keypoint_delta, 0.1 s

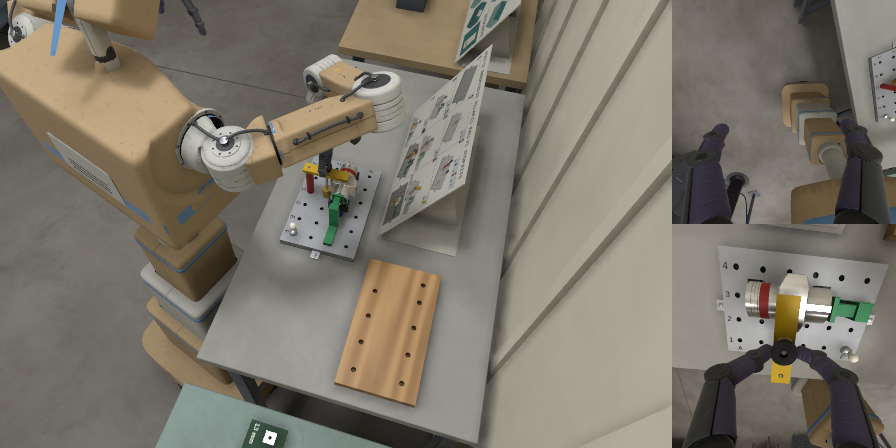R -22 1056 871, 0 100 1, -23 1 -97, 23, tips 0 -20 145, 0 20 146. L -394 810 1152, 0 100 0, 81 0 -59, 126, tips 0 75 146, 0 -74 147. Base. Camera 1207, 0 84 55, 100 0 0

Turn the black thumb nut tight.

R500499500509501478490500521t500516494i500474489 L500500500 B500500500
